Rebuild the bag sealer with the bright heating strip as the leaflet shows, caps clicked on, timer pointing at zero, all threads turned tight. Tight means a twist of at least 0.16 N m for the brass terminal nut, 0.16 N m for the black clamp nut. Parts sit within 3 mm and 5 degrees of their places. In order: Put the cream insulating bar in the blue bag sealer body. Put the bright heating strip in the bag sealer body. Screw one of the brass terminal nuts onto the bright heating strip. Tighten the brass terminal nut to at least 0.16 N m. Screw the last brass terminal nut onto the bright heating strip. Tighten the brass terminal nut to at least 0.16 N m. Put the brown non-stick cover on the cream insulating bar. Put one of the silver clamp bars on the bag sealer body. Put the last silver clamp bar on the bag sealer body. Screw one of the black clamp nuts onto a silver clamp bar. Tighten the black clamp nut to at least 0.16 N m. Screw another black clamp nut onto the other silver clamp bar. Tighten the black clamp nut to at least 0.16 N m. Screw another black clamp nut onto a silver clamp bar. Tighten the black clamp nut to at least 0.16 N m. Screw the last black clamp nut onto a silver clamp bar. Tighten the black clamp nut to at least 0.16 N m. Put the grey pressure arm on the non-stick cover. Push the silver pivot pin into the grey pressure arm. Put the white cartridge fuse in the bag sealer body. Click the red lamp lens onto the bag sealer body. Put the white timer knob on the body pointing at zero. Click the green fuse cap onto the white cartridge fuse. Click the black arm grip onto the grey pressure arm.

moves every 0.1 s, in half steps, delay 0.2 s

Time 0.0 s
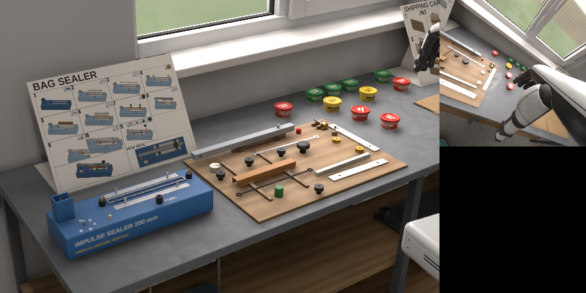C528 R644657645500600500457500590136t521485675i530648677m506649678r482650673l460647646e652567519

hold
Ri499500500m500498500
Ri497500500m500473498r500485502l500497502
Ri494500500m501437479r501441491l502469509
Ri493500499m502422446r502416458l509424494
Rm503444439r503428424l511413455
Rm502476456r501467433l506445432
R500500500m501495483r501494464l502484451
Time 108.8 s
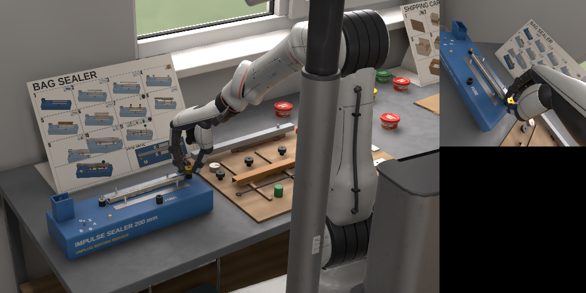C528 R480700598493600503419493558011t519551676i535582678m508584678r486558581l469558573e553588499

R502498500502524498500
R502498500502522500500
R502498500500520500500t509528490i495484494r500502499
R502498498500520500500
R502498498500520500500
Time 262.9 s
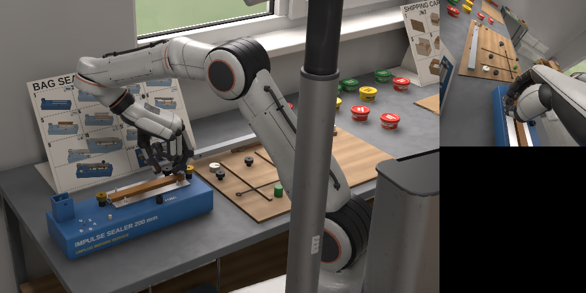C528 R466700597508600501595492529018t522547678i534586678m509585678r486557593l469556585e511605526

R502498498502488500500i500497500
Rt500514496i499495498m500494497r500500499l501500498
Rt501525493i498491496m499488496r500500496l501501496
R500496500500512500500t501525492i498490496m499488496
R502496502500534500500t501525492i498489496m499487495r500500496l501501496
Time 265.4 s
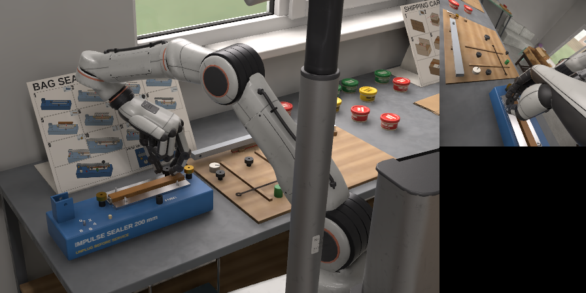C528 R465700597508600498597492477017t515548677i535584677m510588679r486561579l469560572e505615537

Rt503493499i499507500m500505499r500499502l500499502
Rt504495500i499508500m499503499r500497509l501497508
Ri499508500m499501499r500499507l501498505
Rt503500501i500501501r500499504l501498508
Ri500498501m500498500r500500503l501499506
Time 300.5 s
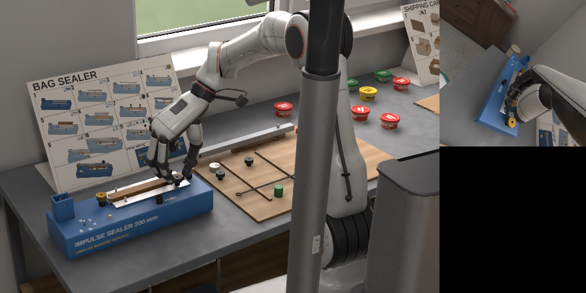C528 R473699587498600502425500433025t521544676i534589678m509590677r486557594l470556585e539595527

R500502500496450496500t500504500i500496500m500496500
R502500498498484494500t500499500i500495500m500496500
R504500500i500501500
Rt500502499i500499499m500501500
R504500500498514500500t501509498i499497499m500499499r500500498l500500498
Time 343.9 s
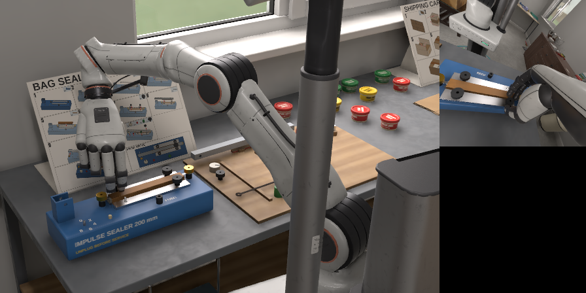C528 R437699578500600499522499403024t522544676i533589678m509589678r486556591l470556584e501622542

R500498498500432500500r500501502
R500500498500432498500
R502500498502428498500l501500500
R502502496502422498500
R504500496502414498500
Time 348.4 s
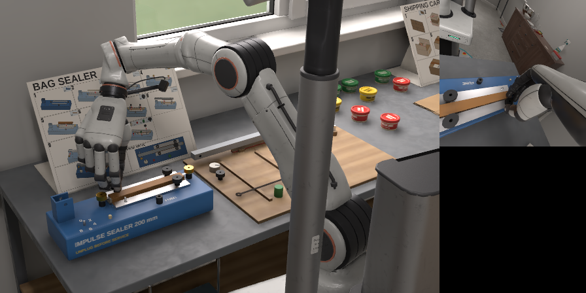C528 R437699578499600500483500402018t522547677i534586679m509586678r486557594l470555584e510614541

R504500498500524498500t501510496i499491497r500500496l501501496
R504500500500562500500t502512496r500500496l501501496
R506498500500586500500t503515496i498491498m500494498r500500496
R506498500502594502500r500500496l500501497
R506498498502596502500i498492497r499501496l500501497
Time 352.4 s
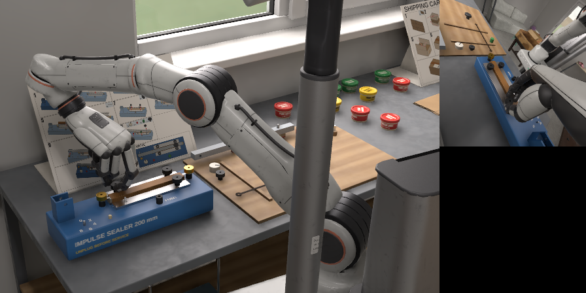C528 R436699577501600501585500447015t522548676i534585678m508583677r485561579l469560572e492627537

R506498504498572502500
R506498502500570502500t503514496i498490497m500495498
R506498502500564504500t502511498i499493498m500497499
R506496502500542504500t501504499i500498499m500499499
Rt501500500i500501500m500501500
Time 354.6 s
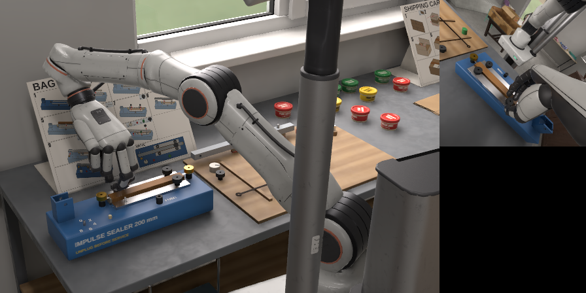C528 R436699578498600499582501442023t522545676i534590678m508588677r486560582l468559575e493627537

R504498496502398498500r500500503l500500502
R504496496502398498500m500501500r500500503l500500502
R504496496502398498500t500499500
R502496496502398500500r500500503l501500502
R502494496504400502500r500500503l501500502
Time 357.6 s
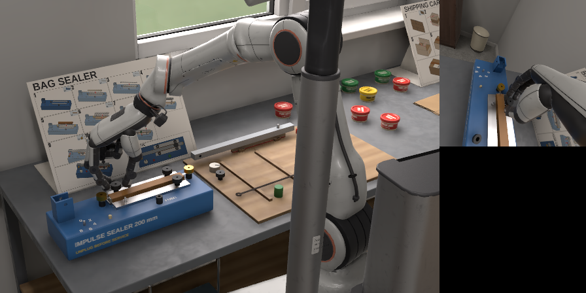C528 R437699577501600501403501475025t521543676i534590678m509590678r486557594l470555584e533593519

R502500504496408500500
R502502502496406498500
R500502500498406498500t500504500i500494500m500495500
R500500500498408496500
R500500500498422496500i500494500m500495500
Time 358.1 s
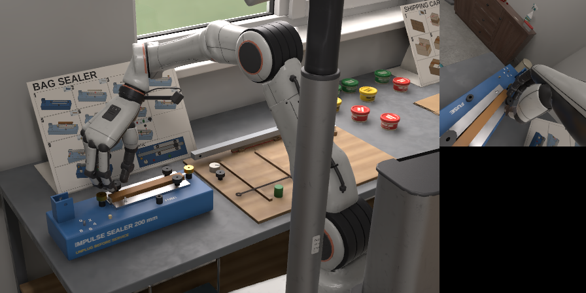C528 R437699578499600501449500414024t521544676i534589678m509589678r486557594l470555584e518606536

R500500500498460496500t500503500i499499499m500495499
R502500500498490496500t500503500m500495500
Rt499500500i499496499m500499500
Rt500504499i499493499m500498499r500500498l500501499
R504500500500514500500t501509497i499491498m500496497r500500496l501500496
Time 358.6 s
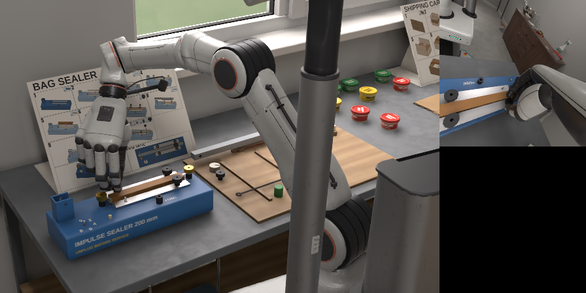C528 R437699578500600500482500402016t521547677i534585678m509584679r486557594l470555584e510614540

R504500500500548500500t502513496i499491498m500494497r500500496l501501496
R504498500500580500500t502514496i499492497m499494497r500500496l501501496
R506498500500594502500t502513496r500500496l501501496
R506498500502596502500r500500496
R506498498502596502500r500501496l500501497
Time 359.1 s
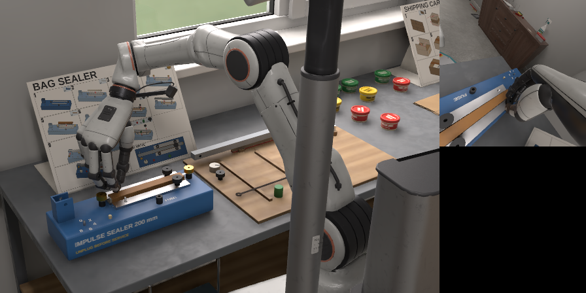C528 R437699578502600499430500428013t521549676i534583678m508583677r486557588l470557578e519605535

R504498498502596504500i498492498r500501496l500501497
R504498498504588504500
R506498496504582504500r500501496l500501497
R504498498504568504500
R504498498504560502500
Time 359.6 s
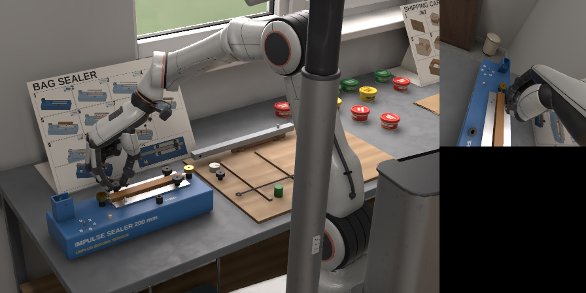C528 R437699577501600498400501502013t521549676i534583678m508583677r486558582l470558574e534593517

R504498498504552500500r499502498l500501499
R504498498502546500500
R504500498502540500500
R504500498502536500500r500502499
R502498498502534500500
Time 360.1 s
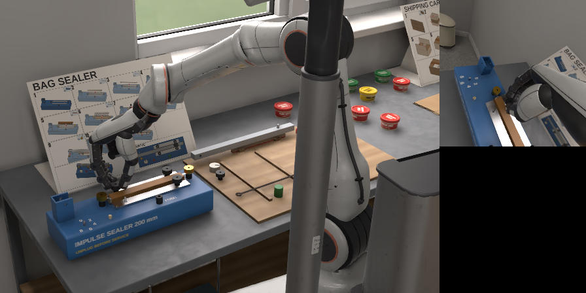C528 R437699577501600498409501542013t521549676i534584678m508583677r486560580l469559572e540590509

R502498498502534500500
R502500496502534500500
R502500496502532500500
R502500498502534498500
R502500498502538498500
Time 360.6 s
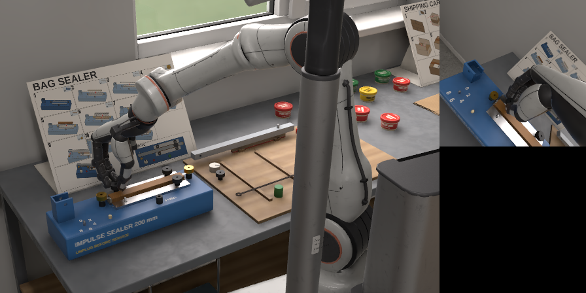C528 R437699577500600499429501571013t520549676i534583678m508583677r486561579l469559572e541589506

R502500498502542498500
R502500498500552500500
R502498498500562500500
R502498498502570498500
R500500498502582498500
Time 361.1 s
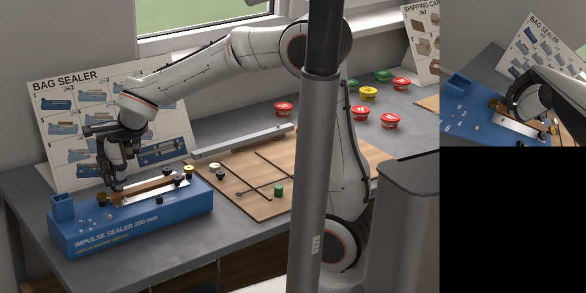C528 R437699578500600499464501593013t521549676i534584678m508583677r486561579l469559572e537590505

R500500498502590498500
R500500500500594496500
R500500500500594496500
R500500500500596498500
R500500500500598498500t504513496i498492497
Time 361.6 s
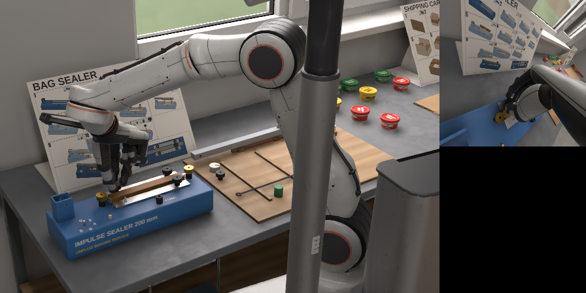C528 R437699577500600500545500589013t521548676i534583678m508582677r486561579l469559572e517597511

R500500500498598498500
R500500502498600498500
R500500502498602498500
R500500502498604500500
R502500502498604500500
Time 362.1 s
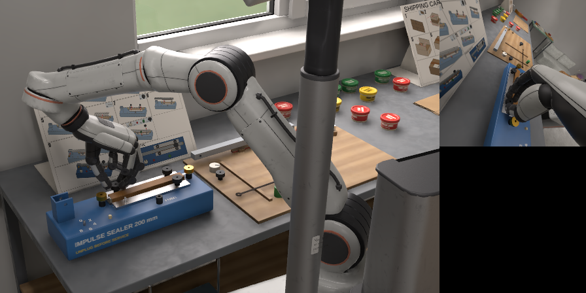C528 R437699577500600501599500517013t521549676i534583678m508583677r486561579l469559572e496615523

R502500502498600500500
R502500502498596502500
R504498502498588502500
R504498502498580502500t502512497i498490497
R504498502498574502500
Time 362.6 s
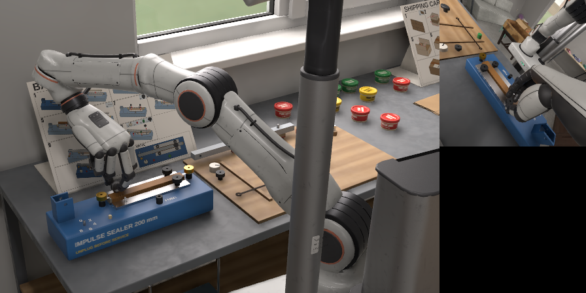C528 R436699578501600501568500427013t522549676i534584678m508583677r486561579l469559572e493628538

R504498502498570504500
R504498502500568504500t502511497i498492498m500496499
R504498502500548504500t501505499i499496499m500498500
R504498502498522504500t500499500i500500499m500500499
Ri500501500m500501500
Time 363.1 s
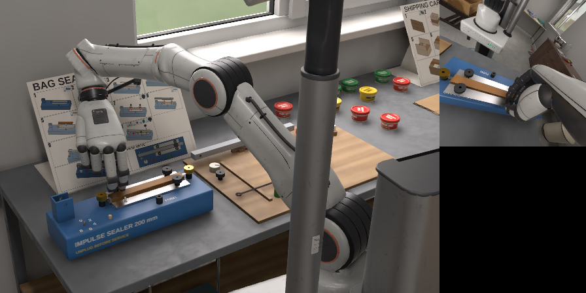C528 R437699578501600500521500402014t521548676i534584679m508583678r486561579l469559572e501623542

R502498500500500502500t501498500i500502500m500502500
Rt501498500i500502500m500502500
Rt500497500i500503500m500503500
Rt500498500
Rt500499500
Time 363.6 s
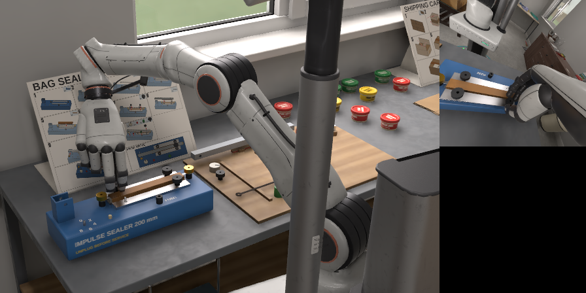C528 R437699578501600500520499402021t521545676i534588679m508587677r486561579l469559572e502622542

Ri500502500m500502500r500499502l500499502
Rt500499500r500497509l500499505
Rm501502500r500498506l500498505
Ri500500499r500496506l501497508
Rr500497505l501498506
Rt500499501l501499505
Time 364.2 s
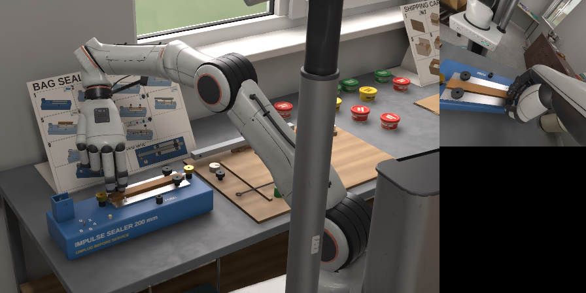C528 R437699578500600500520499402025t521544676i534590678m509589677r486558587l469557578e502622542

Rr500500503
R502498500500480500500r500501502l501500502
R502496500500450500500r500501502
R502498498500434500500r500501502
R502498496500432500500
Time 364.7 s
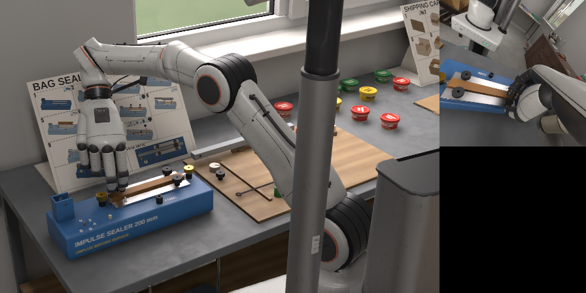C528 R437699578500600499537500407026t521543677i534590678m509590677r486556592l470556584e499624542

R502500496502430498500
R500500496502424498500
R502502496502416498500
R504500498502408496500
R504498496502402496500
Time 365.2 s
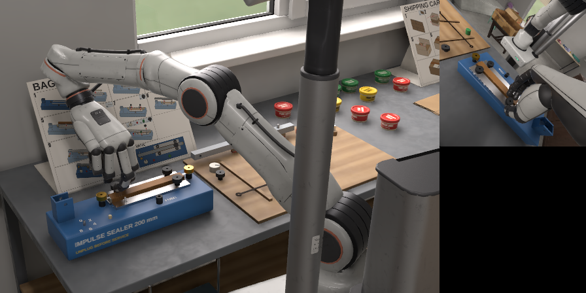C528 R436699578498600499588501453026t521543677i534590678m509590677r486557593l470556585e493626535

R504496496502398498500
R504496498502400500500
R502498498502402500500
R502498496502402500500t500505499i500498500m500497500
R504496496502404500500t500506499i500496500m500496500
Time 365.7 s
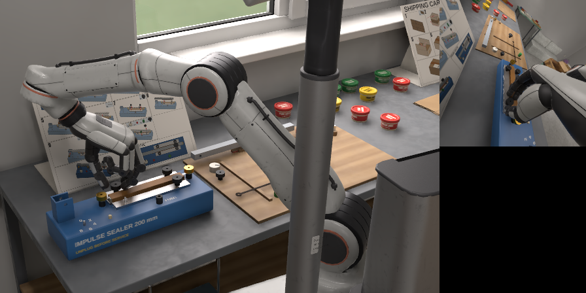C528 R437699578500600499594501534026t521543677i534590678m509590677r486557593l470556585e500610520

R504494496502414502500t500506500
R504496496502450502500t500499500i500496500m500496500
Ri500496500m500496500
Rt500503499i499499500m500499500
Rt501510498i499497499m500498499r500501497l500500497
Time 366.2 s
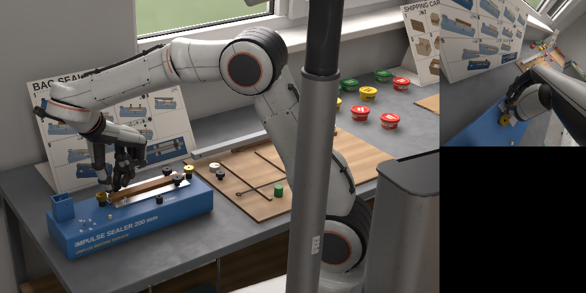C528 R437699577501600499552500586018t521546677i534586678m509585678r486557593l470556585e514599512

Rt501515496i498495498m499495497r500500496l501500496
R502498500500510500500t501514496i499494498r500500496
R502498502500546500500i499493497m500493497r500500496l501501496
R502498504500580500500t501509498i499495499m500496499r500500496
R500498502500594500500t501511497i499494498r499500496l501501497
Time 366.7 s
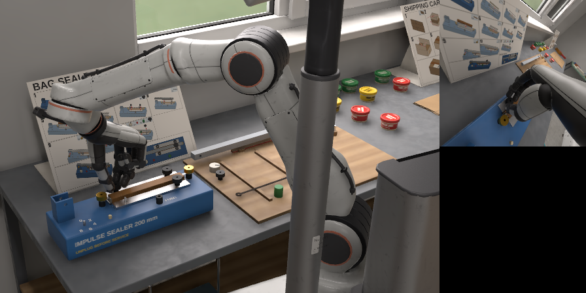C528 R437699577500600500564500577014t521549676i534585678m508584677r486557589l470556580e510601513

R502498502500598500500t501513496m500495498r499501496l500501497
R502500504500598500500t502513496i498493497r500501496l500501497
R502500504498600500500i498494498r500501496l500501497
R504500504498602500500r500501497l500501497
R504500502498600500500
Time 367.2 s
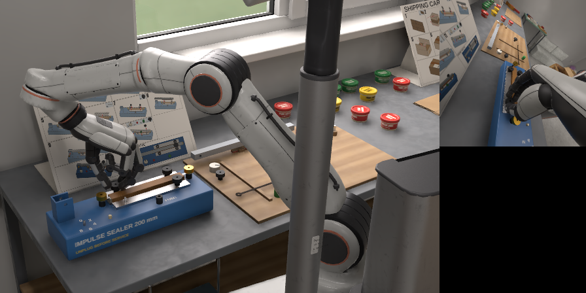C528 R436699577500600501600500497014t521550676i534585677m509584677r486558583l470558575e494619527

R504500502498592500500r499502498l500501498
R504500502498586502500
R504498502498580502500
R504498502498574502500i499493498r500502499
R504498502498570502500
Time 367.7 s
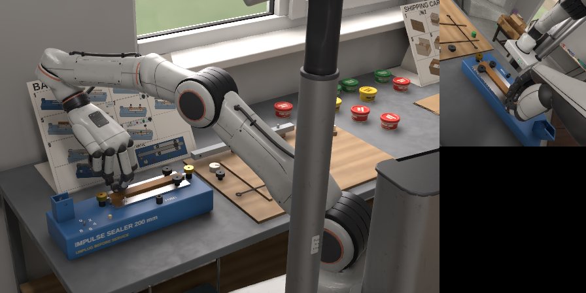C528 R436699578501600501569500427014t521550676i534585678m509584677r486560580l469559572e494628540

R506498500500570502500t501512496i499494498
R504498500500550504500t501505498i499497499m500498499r499500500
Rt501500500i500501500m500501500r500499500
R504498500498504504500t501499500i500502500
Rt501499500i500502500m500502500
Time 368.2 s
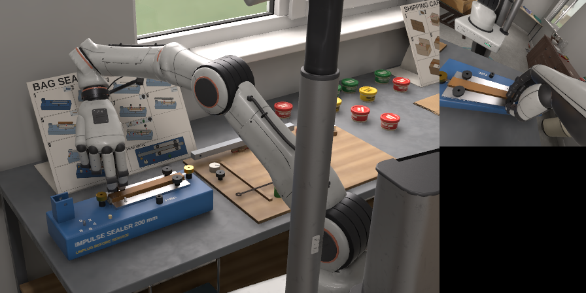C528 R437699578501600500520500402014t521549676i534585678m509584677r486561579l469559572e501622542

Rt501498500i500503500m500502500
Rt500498500i500503500m500503500
Rt500498500
Rt500498500i499500500m500502500r500499502l500499502
Rr500496504
